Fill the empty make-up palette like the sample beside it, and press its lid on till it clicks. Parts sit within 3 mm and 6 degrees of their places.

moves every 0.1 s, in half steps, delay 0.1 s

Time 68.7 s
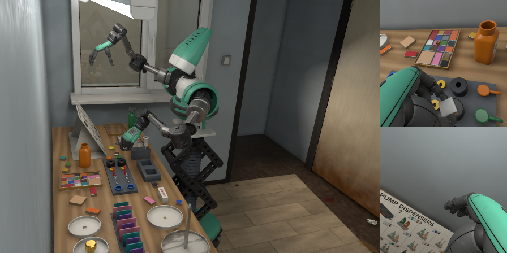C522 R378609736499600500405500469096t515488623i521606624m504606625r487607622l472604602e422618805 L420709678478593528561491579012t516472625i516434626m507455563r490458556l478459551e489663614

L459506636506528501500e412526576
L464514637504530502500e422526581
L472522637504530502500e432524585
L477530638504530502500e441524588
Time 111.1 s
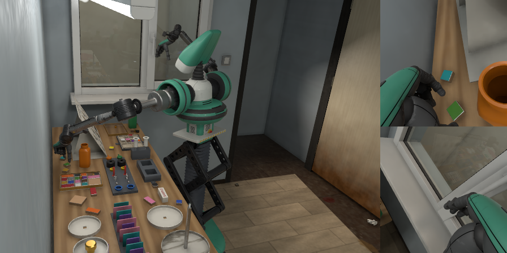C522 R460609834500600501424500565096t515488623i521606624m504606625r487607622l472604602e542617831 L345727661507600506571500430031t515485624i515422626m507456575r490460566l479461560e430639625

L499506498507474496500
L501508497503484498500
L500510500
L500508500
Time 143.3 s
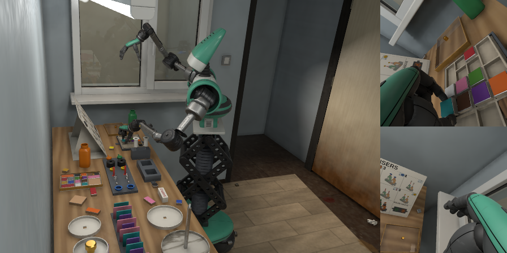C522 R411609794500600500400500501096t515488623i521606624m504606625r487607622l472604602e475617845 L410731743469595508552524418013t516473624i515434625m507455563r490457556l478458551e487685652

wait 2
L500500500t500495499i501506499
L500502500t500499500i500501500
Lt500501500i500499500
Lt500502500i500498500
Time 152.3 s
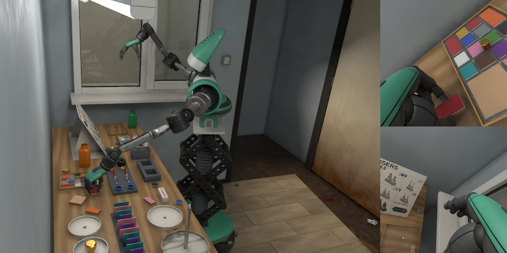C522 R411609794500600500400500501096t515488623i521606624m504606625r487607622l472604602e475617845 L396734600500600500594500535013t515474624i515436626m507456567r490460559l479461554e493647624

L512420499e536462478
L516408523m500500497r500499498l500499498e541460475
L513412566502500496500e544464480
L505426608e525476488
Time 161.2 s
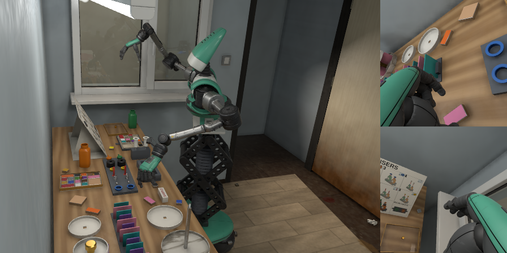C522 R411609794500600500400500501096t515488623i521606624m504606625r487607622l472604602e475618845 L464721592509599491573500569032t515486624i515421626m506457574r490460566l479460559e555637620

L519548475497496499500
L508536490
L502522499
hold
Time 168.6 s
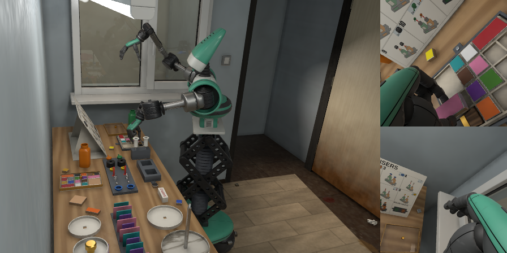C522 R411609794500600500400500501096t515488623i521606624m504606625r487607622l472604602e474618845 L428727739526596490591479536014t516475624i516437626m506455563r489457556l478459551e458652672

L491510501
L497514502
L500514500
L500512500
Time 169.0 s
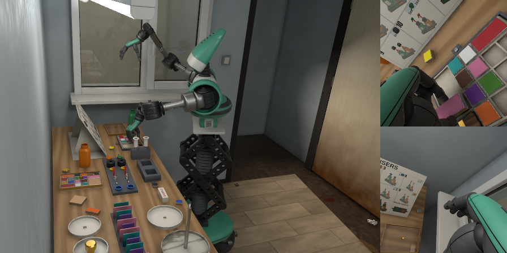C522 R411609794500600500400500501096t515488623i521606624m504606625r487607622l472604602e474618845 L427729739526596490591479536014t516475624i516437626m506455563r489457556l478459551e458654673

L500508500
hold
L497500502
L494500502
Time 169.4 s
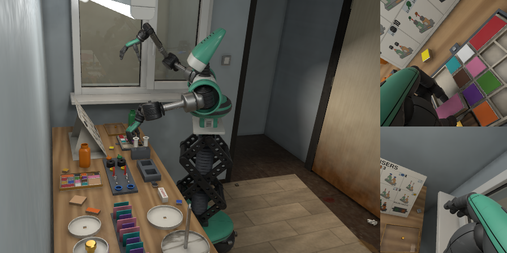C522 R411609794500600500400500501096t515488623i521606624m504606625r487607622l472604602e474618845 L427731739526596490591479536014t516475624i516437626m506455563r489457556l478459551e458654673

L494500502
hold
L501500502
L503502501
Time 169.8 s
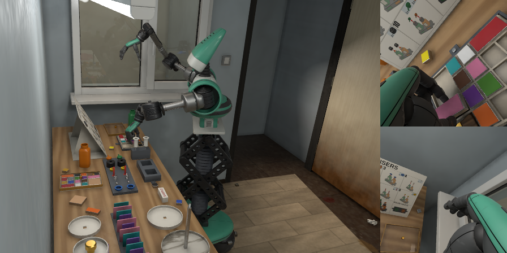C522 R411609794500600500400500501096t515488623i521606624m504606625r487607622l472604602e474618845 L426731739526596490591479536014t515475625i516437626m506455563r489457556l478459551e458654674

hold
hold
hold
L500500500t501491498i501509497
Lt500497499i500503499
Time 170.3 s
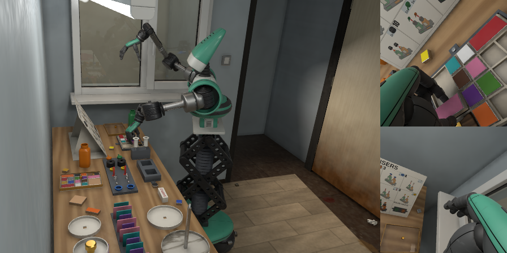C522 R411609794500600500400500501096t515488623i521606624m504606625r487607622l472604602e474618845 L426731739526596490591479536014t515475625i516437626m506455563r489457556l478459551e458655674

Lt500501500i500499500
L500500500t500501500i500499500
L500498500t500502500i500498500
L500494500t500502500i500498500
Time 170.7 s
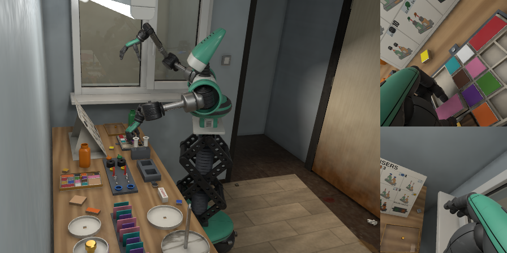C522 R411609794500600500400500501096t515488623i521606624m504606625r487607622l472604602e474618845 L426731739526596490591479536016t515477625i516435626m506455563r489457556l478459551e458655674

L502478499t500505500i500493500m500500502r500501501l500501501
L499460496t500509500i500488500m500501506r500501502l501502503
L498432487501498502500i500488500r500502506l501502505e497464478
L498410475501498504500t500504500m500500506r500501504l501501503e500452464
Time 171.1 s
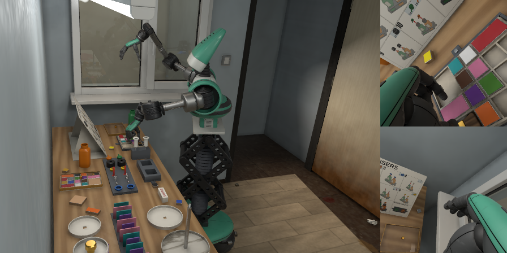C522 R411609794500600500400500501096t515488623i521606624m504606625r487607622l472604602e474618845 L426726739526596490591479536027t515484625i516426626m506456567r490458557l478460553e458651671

L496394452502498506500m500500506r501503504l500500502e509446441
L495392428r501502503l500500502e520446422
L493402404502500503500t500499500i499500500r500501503e535450404
L493418389503500505500m500500501e551458396
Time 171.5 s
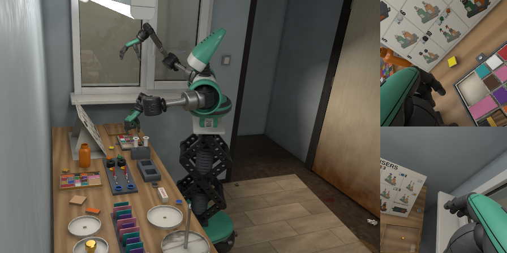C522 R411610794500600500400500501096t515488623i521606624m504606625r487607622l472604602e474618845 L425705728522597492591482536032t515486625i516421626m506456573r491461563l478461556e461641657

L496438375502498506500r500500502l500500502e566468393
L500450370502498506500r500499502e580476393
L507466367501498504500e594484396
L515474365502498506500l501500501e608490403
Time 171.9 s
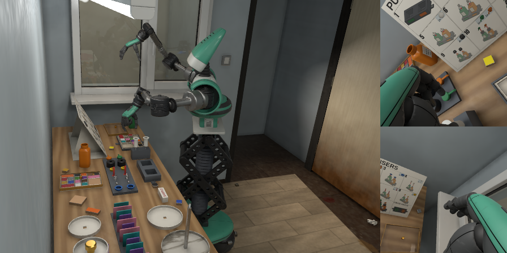C522 R411610794500600500400500501096t515488623i521606624m504606625r487607622l472604602e474618845 L424693703518598494592486537031t515485625i515421626m506456574r490460565l478461559e476635635

L524482363502498506500
L534490364503500505500
L544496369503500505500
L557502373502498506500
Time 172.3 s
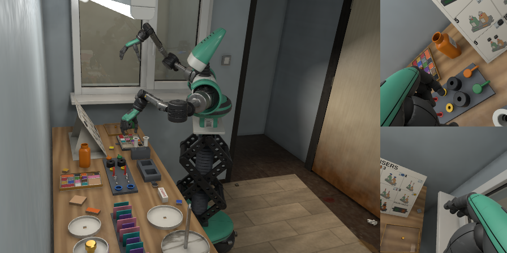C522 R411609794500600500400500501096t515488623i521606624m504606625r487607622l472604602e475618845 L429690676514599496592489537031t515485625i515421626m506456574r490460566l479461559e503635619

L568510379502498506500
L576516384502498506500
L583524391502498506500e672504505
L589534397502498506500
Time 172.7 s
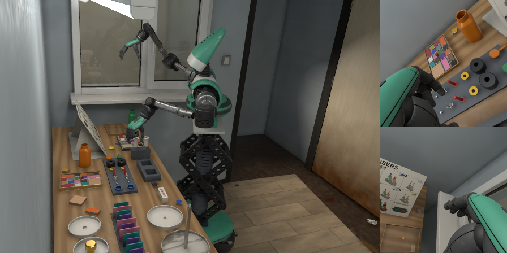C522 R411609794500600500400500501096t515488623i521606624m504606625r487607622l472604602e474618845 L442692652509600497592493538031t515485625i515421626m506456574r490460566l479461559e536636615

L591548405504498507500
L588560412503496505500
L580578422502496506500e602488547
L571594433502498506500e567498539
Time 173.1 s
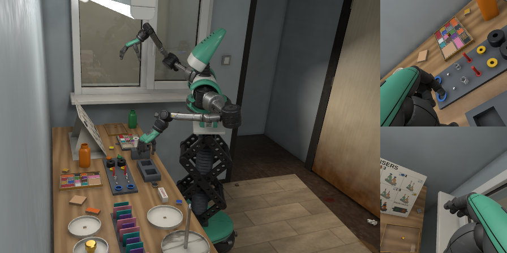C522 R411609794500600500400500501096t515488623i521606624m504606625r487607622l472604602e474618845 L459703633505600499592496539031t515485625i515421626m506456574r490460566l479461559e562634623

L553600453502498506500
L535594469502498506500
L517576486
L507558493
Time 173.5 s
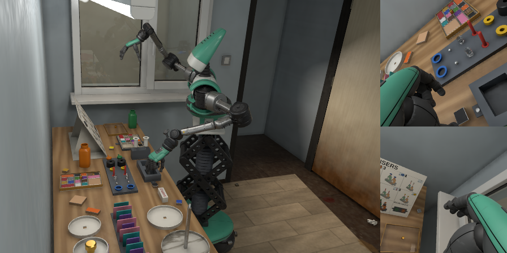C522 R411609794500600500400500501096t515488623i521606624m504606625r487607622l472604602e474618845 L469722624501600500592499540031t515485625i515421626m506456574r490460566l479461559e567636626

L502536499501500502500
L502522499
L502510499
hold
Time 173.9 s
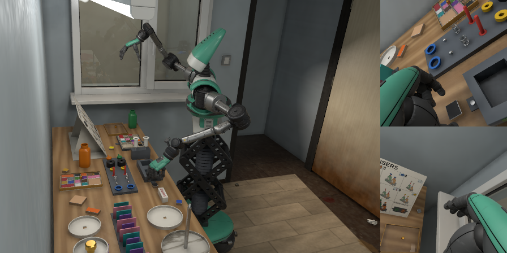C522 R411609794500600500400500501096t515488623i521606624m504606625r487607622l472604602e474618845 L470729624500600501592500540031t515485625i515421626m506456574r490460566l479461559e565638625

hold
L499512498t500497500i500503500e500512500
L499524498498502501500t500495500i500505500
L499528498t500495500i500506500
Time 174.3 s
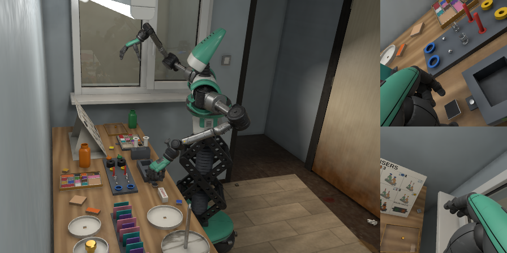C522 R411609794500600500400500501096t515488623i521606624m504606625r487607622l472604602e474618845 L469732623500600500592500539028t515483625i515423626m506456574r490460566l479461559e565640625

L499524498t500495500i500506500
L499514498t500496500i500506500
L500508500t500496500i500506500
Lt500496500i500507500
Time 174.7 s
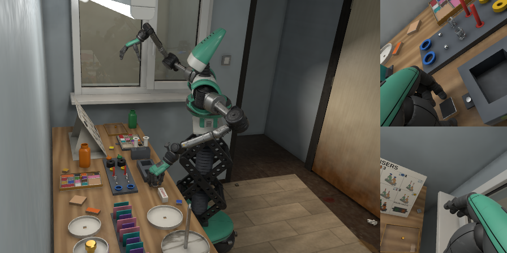C522 R411609794500600500400500501096t515488623i521606624m504606625r487607622l472604602e474618845 L469735623500600500592500539019t515478625i515431626m506456574r490460566l479461559e564642624

Lt500495500i500507500
Lt500495500i501507500
Lt500499499i501503499
Lt500494499i501507498m500500499r500500499
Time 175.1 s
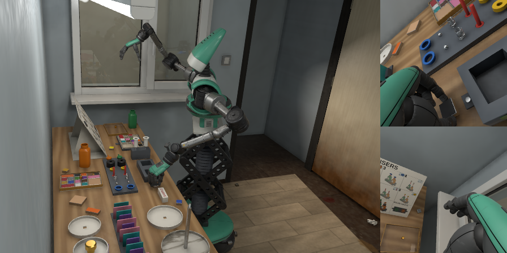C522 R411609794500600500400500501096t515488623i521606624m504606625r487607622l472604602e474618845 L469735623500600500592500539014t515475625i515435626m506456574r490460566l479461559e564642624

Lt500490497i501510496m500500497r500500497l500500498
Lt501487497i501511497
Lm500500497r500500497l501500497
Li502511497m500500497r500500497
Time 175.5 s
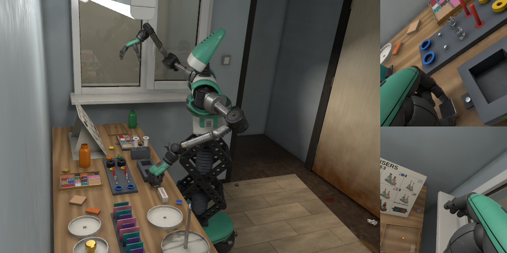C522 R411609794500600500400500501096t515488623i521606624m504606625r487607622l472604602e474618845 L469735623500600500592500539013t515474624i515436625m507456571r490460563l479461557e564642624

Lm500500497r500500497l501499498
Li502512496m500500497r500500497l500500498
L500490500
L498472501i501512497m500500497r500499497l500500498
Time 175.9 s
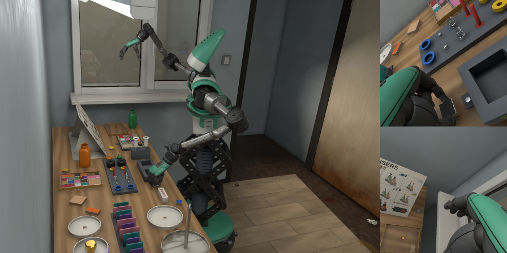C522 R411609794500600500400500501096t515488623i521606624m504606625r487607622l472604602e474618845 L469735623500600500592500539013t515474624i515437625m507456567r490460560l479461554e564642624

L489452512
L476434528501502497500m500500497l500499498
L457426555m500499497r499499498e478492488
L441428578502502496500e461508478
